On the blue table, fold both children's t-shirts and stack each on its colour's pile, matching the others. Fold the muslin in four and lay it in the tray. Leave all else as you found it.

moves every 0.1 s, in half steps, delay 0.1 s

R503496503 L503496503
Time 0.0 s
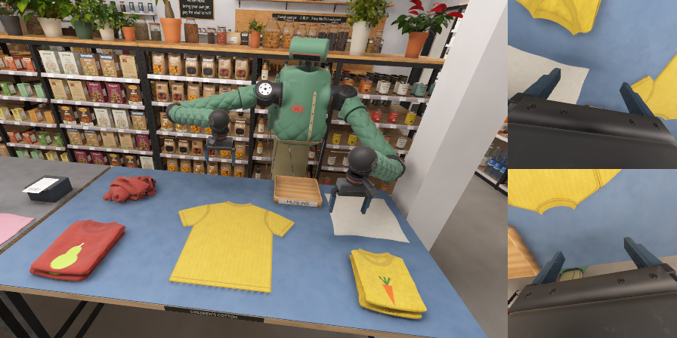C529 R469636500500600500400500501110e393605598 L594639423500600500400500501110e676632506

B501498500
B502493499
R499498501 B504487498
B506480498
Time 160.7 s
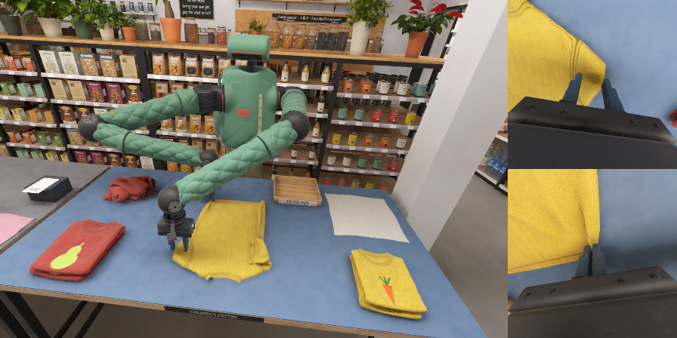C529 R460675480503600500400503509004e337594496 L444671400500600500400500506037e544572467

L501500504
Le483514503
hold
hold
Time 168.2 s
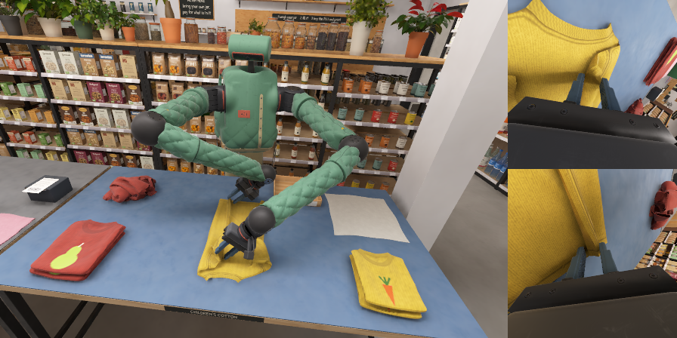C529 R486673479429571504429429504026e421570448 L485672397439579503421439505030e611596477

R518494501498500484500e493486501 L524494501498500487500
R511488500498500479500e472494506 L514490500498500479500
R508484500498500476500 L508482500498500476500
R509478503500500477500 L509478503498500476500
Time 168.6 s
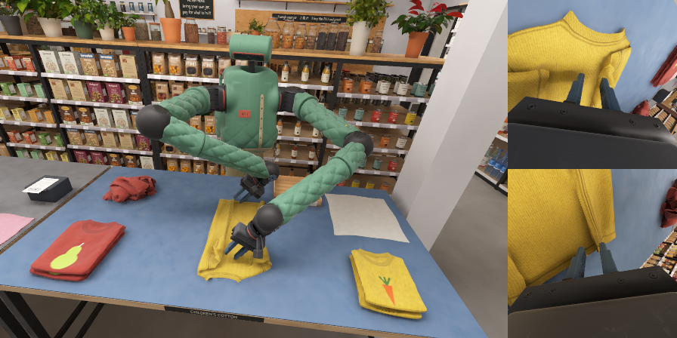C529 R491671479439579503421439505026e417566449 L490670397448585503415448505030e610587476

R509472503498500479500 L510472501498500476500
R510468501497500477500 L513466501498500476500
R510464501498500479500 L510460501498500476500
R507462501500500480500e444508515 L507460504500500477500e460454486
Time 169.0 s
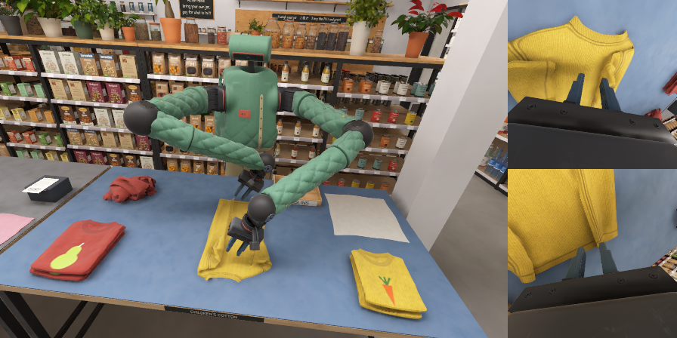C529 R492667479451587502413451506026e409564451 L492666397461592502408461506030e606578474

R506468503500500483500e453518513 L504466501500500483500
R503480503499500490500e470510507 L504478501499500490500
R503490500499500496500
R504494501 L504492501500500497500
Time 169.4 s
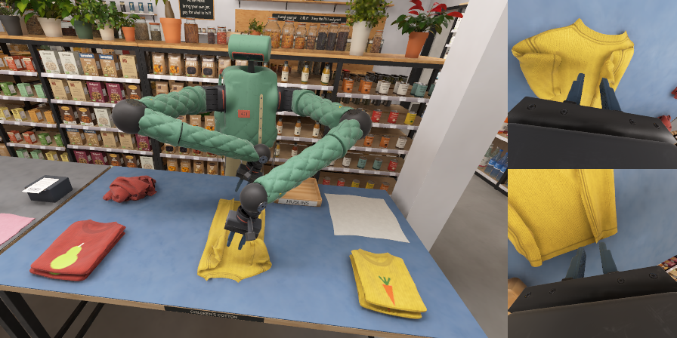C529 R493661479462593502408462506026e400565453 L493660397473596502404473506030e602569473

hold
hold
R494496500500500497500 L510496504
R489494497500500494500 L521494504
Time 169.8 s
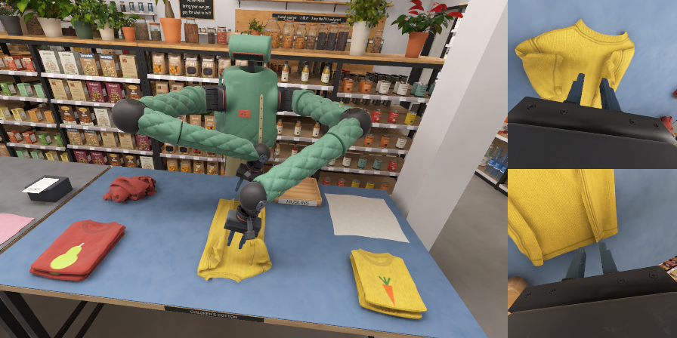C529 R493660479463593502407463506026e398564454 L493659397475597502403475506030e602568473

R479492493499500490500 L540488503499500499500
R469490489500500486500 L557484505500500497503e526498508
R459486479500500480500 L574482511499500496500
R453484471497500475503 L585480516500500494503
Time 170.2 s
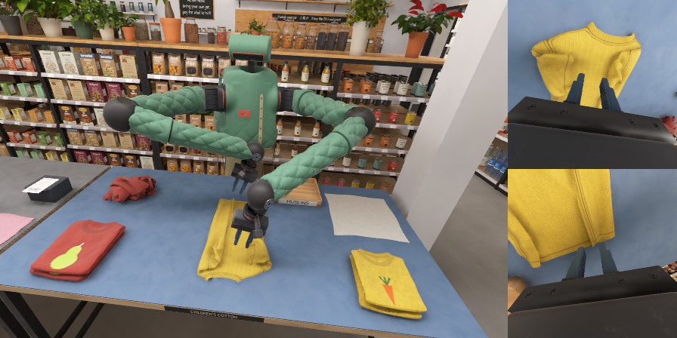C529 R488659476471596502404471506026e383564460 L503657397476597502403476506033e610565476

R454484464497500472500 L592480520500500494500e555494524
R463486458497500472504 L586482526500500494500e550488524
R477492452498500473500 L577486531500500494500
R490496448498500479505e449514534 L562490533500500494503
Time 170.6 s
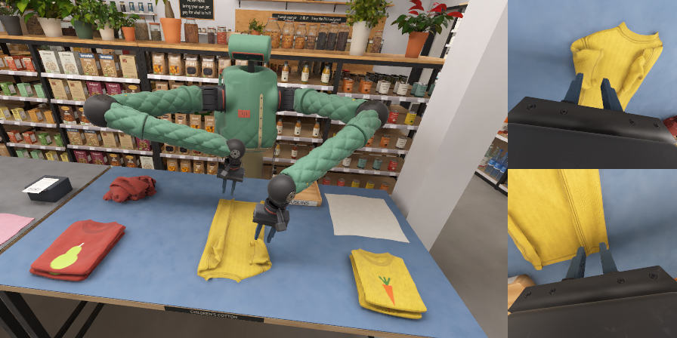C529 R478656468492600500401492506026e361567473 L521654402480598501402480506034e624560483

R498496436498500487500e477506514 L553496541500500494500
R502498426499500496507e504504496 L544498552500500494500
R504500419e517504486 L540500568500500494500
R504500414500500500500e524506481 L537502582500500494504
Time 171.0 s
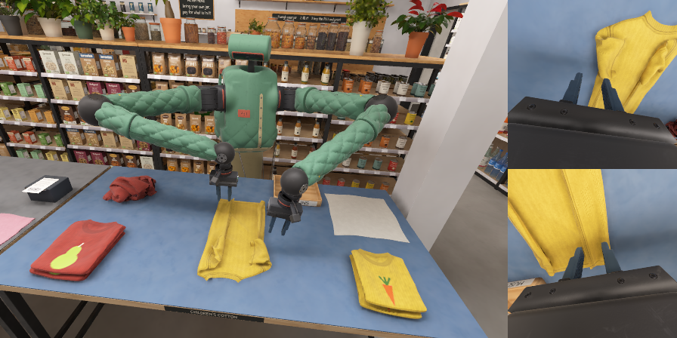C529 R478656453500600500400500506033e359568475 L531653412484599500401484506037e633556490

R506500411e531506477 L533500592500500494500
R505502409e537508474 L529502599501500493500
R508504412e538510473 L523504599501500493500
R508504415497500500503e538512473 L516504597500500494503
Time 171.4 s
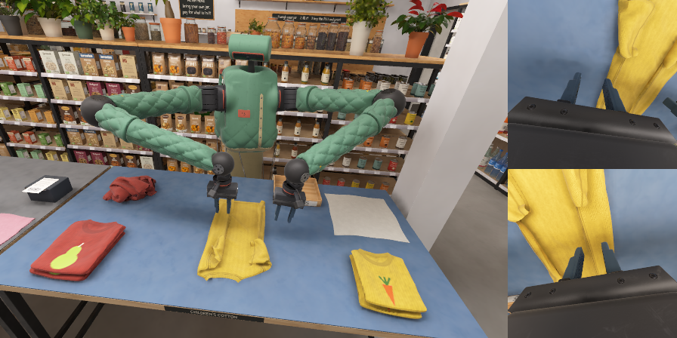C529 R478657435500600501400500506033e362568472 L537654429488599500401488506041e641552496

R512506428e537510474 L511508589501500496500
R518508436 L502508583501502496500
R529510442 L492512579500500494500
R542512446500500500500 L479516575500500494500e487502487
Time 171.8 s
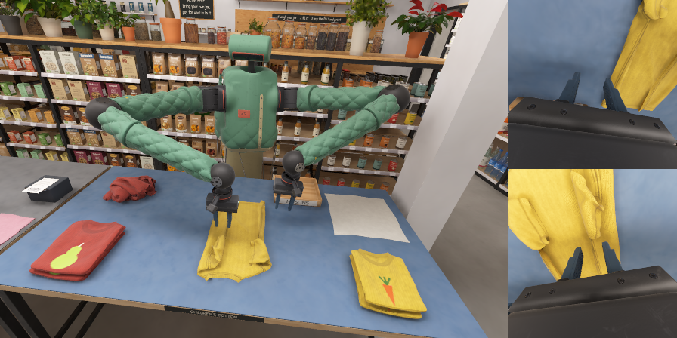C529 R481659417500600500400500506036e372570466 L539657450492600500400492506044e647549501

R556518449 L468522575500500494500e473504476
R566522453 L461524571500500494500e462508468
R573526457 L452528571500500494500e456512462
R573522463 L448528564501500496500e449518458
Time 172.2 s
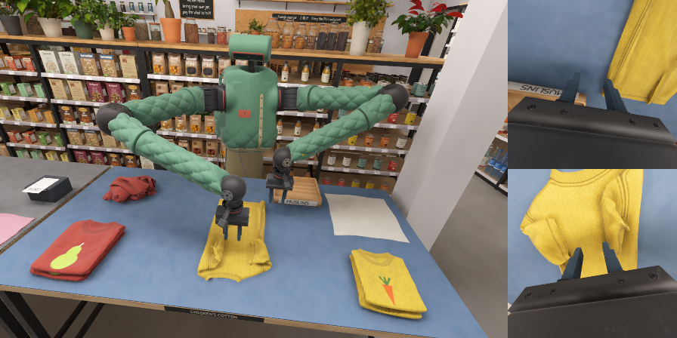C529 R494664405500600501400500506036e387573457 L532662466497600500400497506044e640549495

R565520474 L451524553501500496500
R555516481 L458518543
R537510488 L471512530
R524504493 L483506520
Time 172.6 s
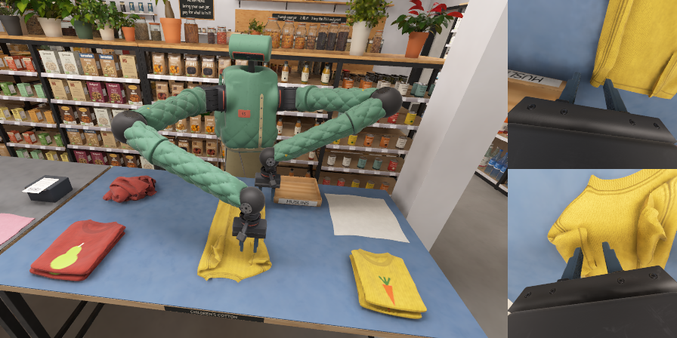C529 R506669400500600500400500506036e398575454 L523667475500600500400500506044e632551490

R510500499 L493500510499500499500
hold
R500496503 L500498500500500500500
hold
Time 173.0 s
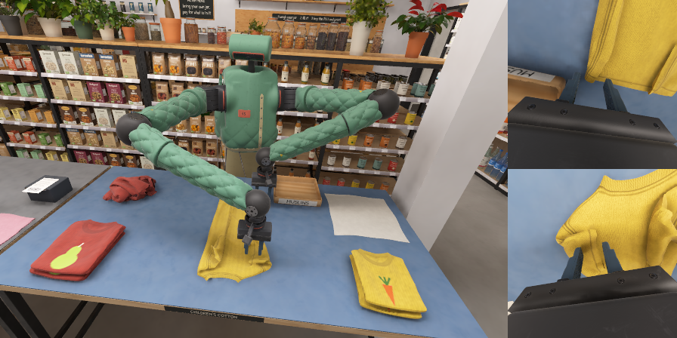C529 R509670399500600500400500506036e401576453 L520668477500600500400500506044e629552488

R501498501
R501502501 L501502501
R501504501 L500508500
R501508501 L500512500
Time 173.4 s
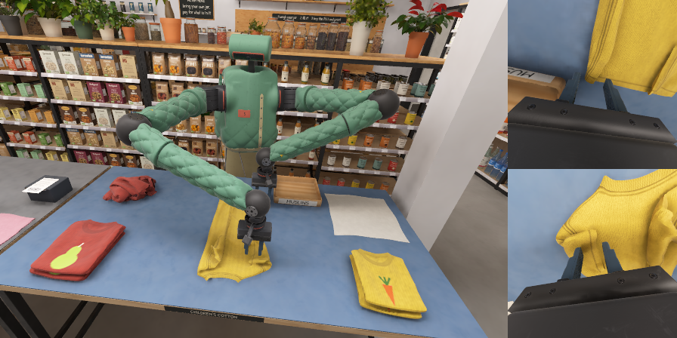C529 R509670399500600500400500506036e401577453 L520669477500600500400500506044e630552488

R501512501 L500516500
R501516501 L500518500
R503514500 L500518500e493516493
R503514500 L500518500
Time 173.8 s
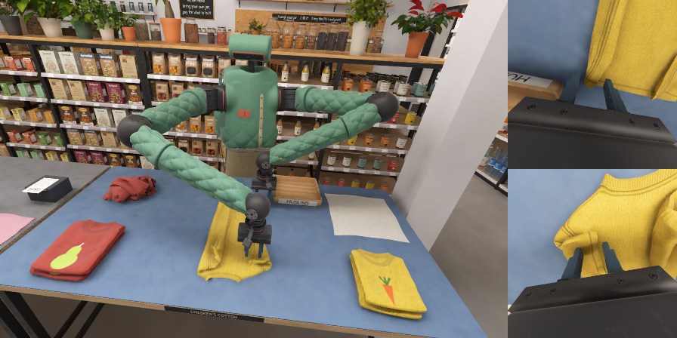C529 R510673398500600500400500506036e401578452 L520672476500600500400500506044e629555487

R500512500 L499516499
R499510501 L499514499
R501508501 L500508500
R501504501 L501504501
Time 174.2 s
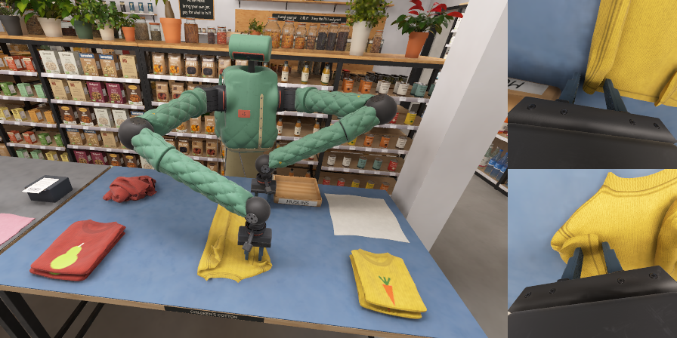C529 R510677398500600500400500506036e402581452 L520677476500600500400500506044e628557486

hold
hold
hold
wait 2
R503498503500500500495 L499498501500500500493
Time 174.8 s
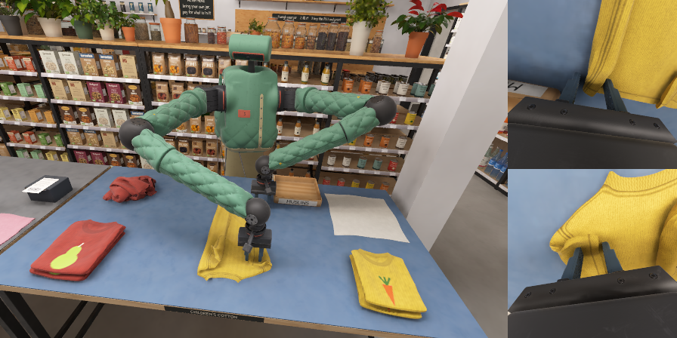C529 R510677398500600500400500506036e402581452 L520677476500600500400500506044e628558486

R506498503500500500490 L499498501500500500485
R507498501
R507498501499500501492 L500498503500500500483
R507498501
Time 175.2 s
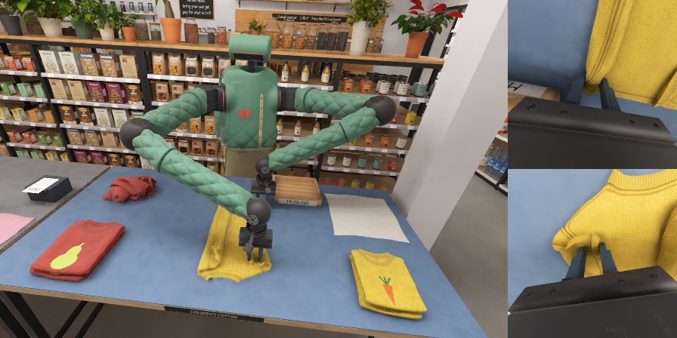C529 R511677398500600500400500506018e403581452 L520677475500600500400500506021e627558486

R507498501500500500494 L499496504500500500490
R507498501 L499496504500500500490
R509498503500500500494 L499498501500500500494
R511498503500500500494 L499498501500500500494
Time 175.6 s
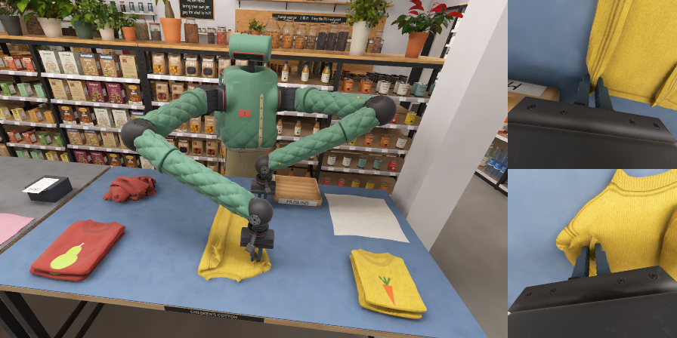C529 R512677398500600500400500506005e404581452 L520677476500600500400500506004e627558486

R513498501
hold
R503498503
hold
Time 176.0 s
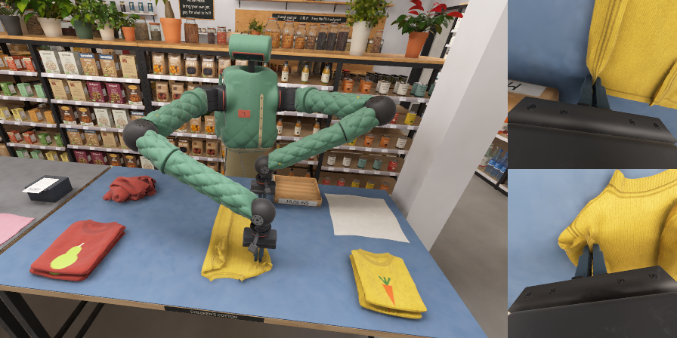C529 R514677398500600500400500506005e406581451 L519677476500600500400500506004e627558485

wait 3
R501494501499500499500 L500496503500500497500
R500490503499500496500 L499494501500500494500
R497484503499500493500 L499492501499500493500
R496482501500500492500 L499490501497500492500
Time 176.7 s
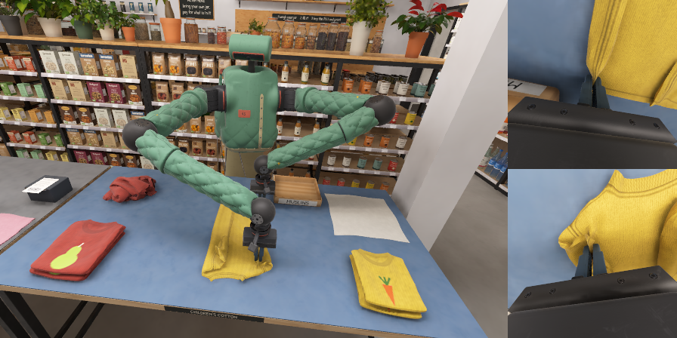C529 R514676398502600499400502506005e404581452 L519677476503600500400503506004e625557484

R494478503500500489500 L497488503497500489500
R490476501500500489500e484504504 L494486503498500487500
R484472502498500487500 L493484504498500484500
R482470504498500484500 L492484503500500483500e445480479
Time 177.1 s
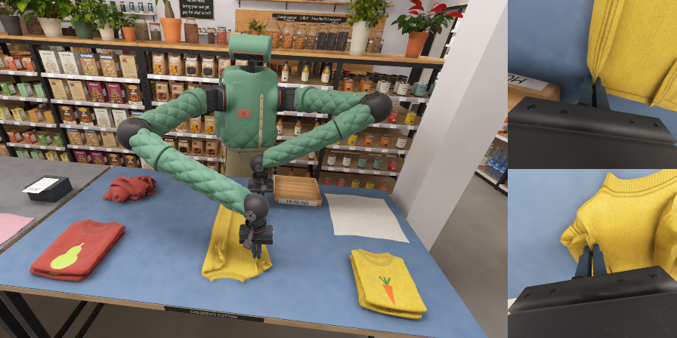C529 R512672398510600499401510506005e397580454 L518674476511599499401511506004e618553482

R470468504500502483500 L487484504500500480500e436480476
R465468505498500482500 L483482503498500479500
R458474506497500480500 L482486504498500476500
R455476506498500479500 L479486504498500476500
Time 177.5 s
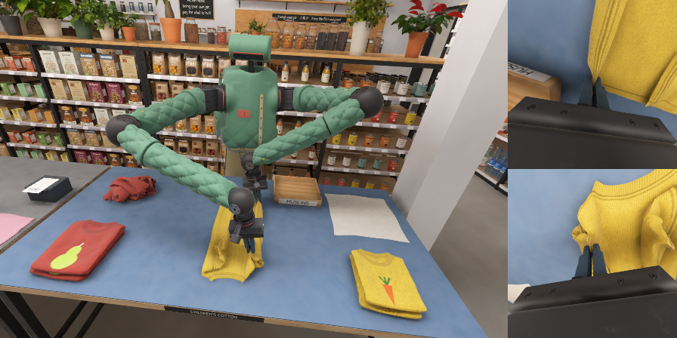C529 R507666398521598498402521506005e387580458 L516672476524597499403524506004e607548478

R451482505500500480500 L479490504498500476500
R453490505498500479500 L480492503498500476500
R459498505498500479500 L482496504497500477500
R463504506500500480500 L484500504497500477500
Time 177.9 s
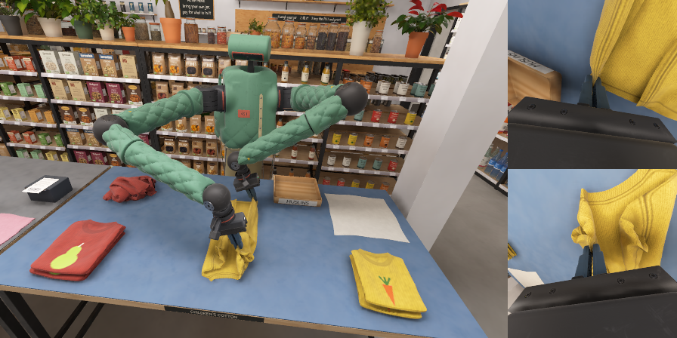C529 R495663399538592497408538506005e368585468 L510670476543590498410543505004e586545473

R470508504500500483500 L487504504498500479500
R479514504498500484500 L490506504500500483500
R484514502498500487500 L494506503498500484500e449508492
R492512503498500487500 L497504503498500487500
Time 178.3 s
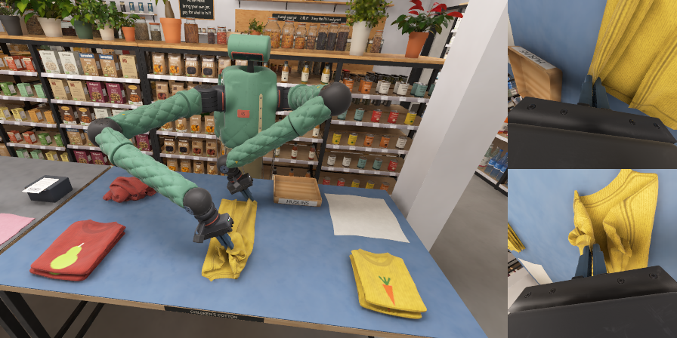C529 R488666399549587497413549505005e360591474 L507671477556583497417556505004e573546471

R494510503499500490500 L497504503500500489500
R497510503500500492500e500518503 L500504503499500490500
R500508503499500493500 L501504501499500493500
R500508503500500494500 L501502501500500494500
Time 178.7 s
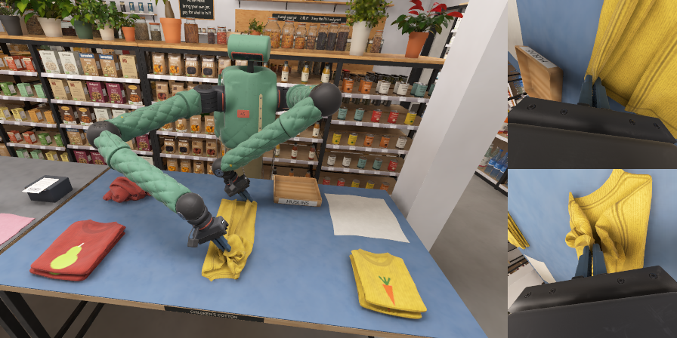C529 R487669399556583497417556505005e358593476 L507673477562578496422563504004e567547470

R500504503500500497500
R501498501
L503498503499500499500
hold
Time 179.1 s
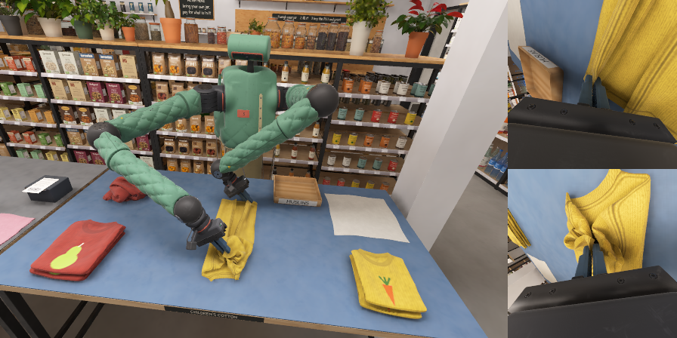C529 R487670399557582496418557505005e358594476 L507673477564577496423564505004e566547470

L500498503
hold
R501494501
R503492503500500503500 L503498503
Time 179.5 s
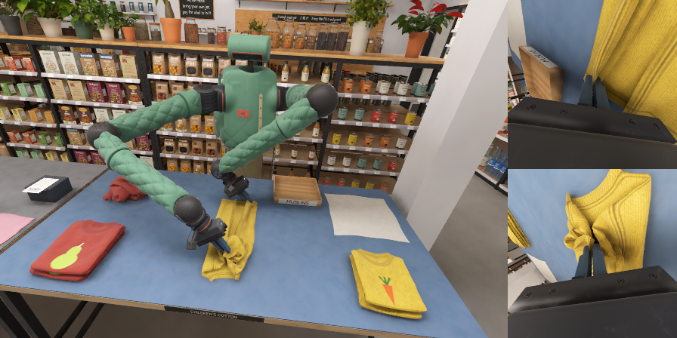C529 R487670399557582496418557505005e358594476 L507673477564576496424565504004e565547470

R506488503500500506500 L506498503500500503500
R509484503500500508500 L507498501
R516484501500500511500 L507496501500500503500
R523484500500500514500 L506496503500500503500
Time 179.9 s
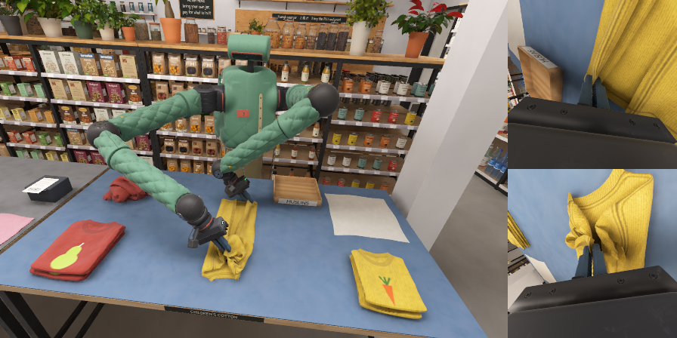C529 R487669399554584496416554505005e359592475 L507673477563577496423564504004e567547470

R534484500502500516500 L507498501501500504500
R547488498502500518500 L507498501501500504500
R559492497500500520500 L507498501499500504500
R566500498500500520500e583486450 L507498501499500504500
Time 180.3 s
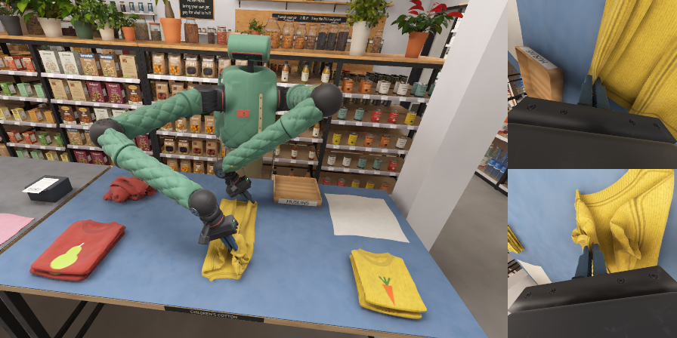C529 R494666399544590497411544506005e367588468 L509673477561579497421561505004e570547470

R566508498500500520500e592490450 L507498501
R562514497502500518500e589494455 L506496503500500503500
R551518500502500518500e582502463 L506496503500500503500
R540518500500500517500e572506470 L506498503500500503500
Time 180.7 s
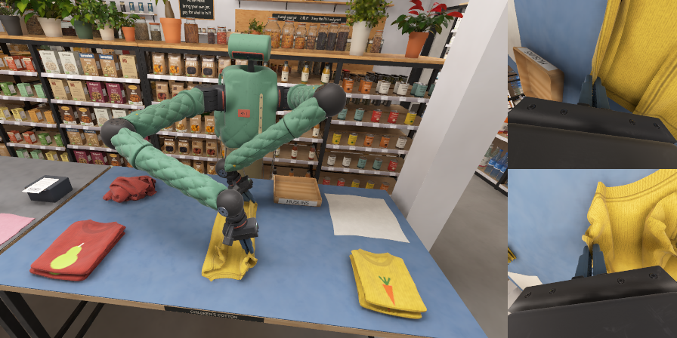C529 R510669397530596498405530506005e388584457 L510673477559581496420559505004e573547470

R527516501500500514500 L504496501500500503500
R516514501500500511500 L503498503500500503500
R510512501500500508500 L503498503
R504508501500500506500
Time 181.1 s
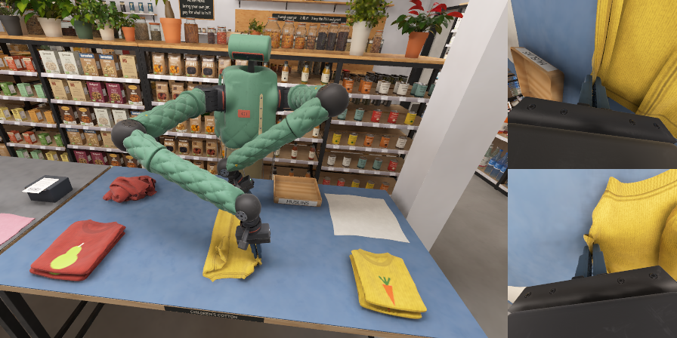C529 R515673397520598499402520506005e396583454 L511673477558582497418558505004e574546471

R503504503500500506515
hold
hold
hold
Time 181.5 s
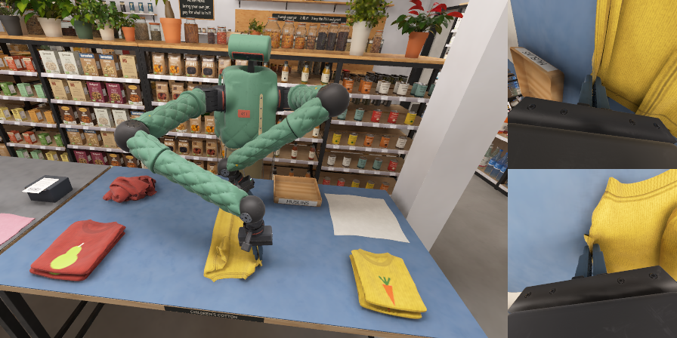C529 R515674397517599499402517506013e398583454 L511673477557582497418558505004e575546471

hold
hold
R501498501500500500515
hold
hold
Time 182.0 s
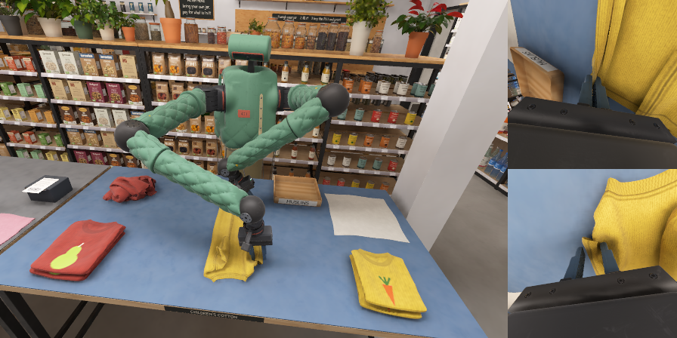C529 R515674397517599499402517506035e398583454 L511673477557582497418558505004e575546471

R501496504
hold
hold
R499486501
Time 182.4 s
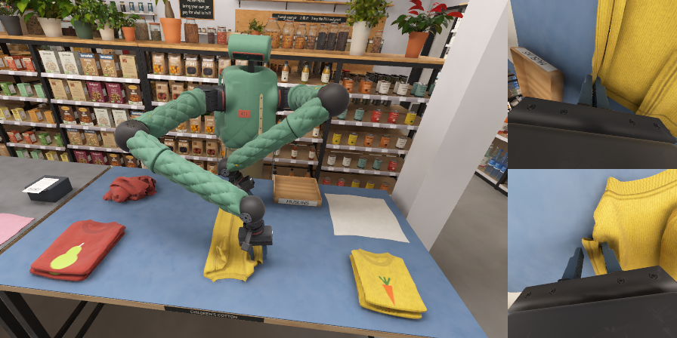C529 R515674397517599499402517506035e398583454 L511673477557582497418558505004e575546471

R496466501
R492452503499500499500
R484450504499500496500
R479460504499500490500
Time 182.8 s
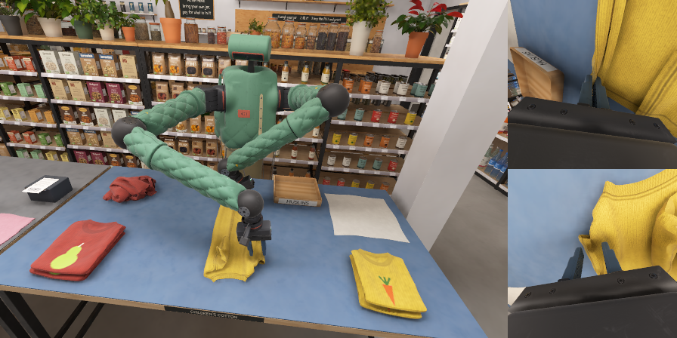C529 R513666397518598498402519506035e394580455 L511673477557582497418558505004e574546471

R475474506500500483500
R470486507500500477500
R463490509500500475500
R465490507498500476500
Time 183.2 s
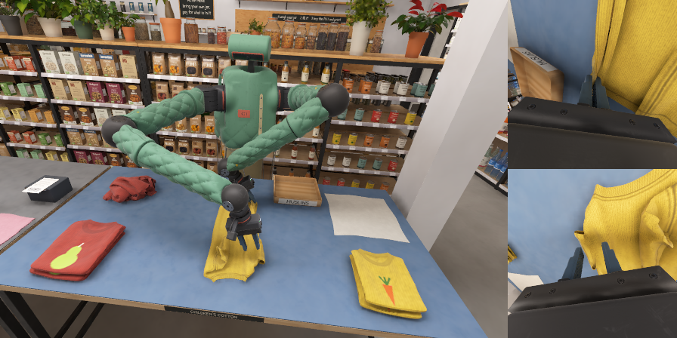C529 R507663398531595498405531506035e384581459 L511673477557582497418558505004e574546471

R469494509498500482500e456522524
R482494507499500490500
R492496506499500496500
hold
